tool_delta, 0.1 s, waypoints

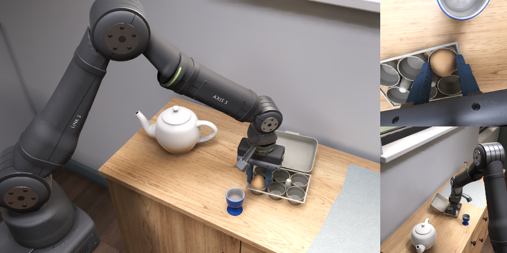R 140 835 756, 0 100 0, -92 0 38, 37. Camera 883, -3 65 76, 100 5 0

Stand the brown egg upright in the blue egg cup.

R500500460500500500497
